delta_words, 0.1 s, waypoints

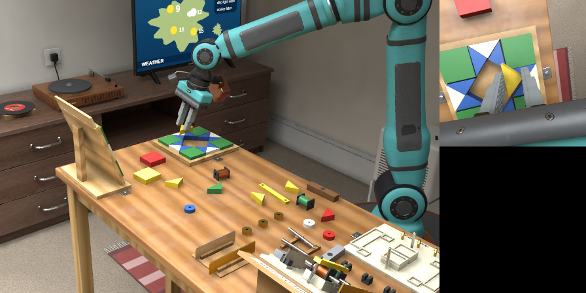R -88 630 1518, -30 95 -5, -65 -17 74, 25. Base. Camera 702, 1 42 91, 100 -3 0

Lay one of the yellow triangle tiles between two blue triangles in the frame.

R right 11 down 15 away 12 tipaway 1 cw 1 tipleft 1 close 10 B500499500
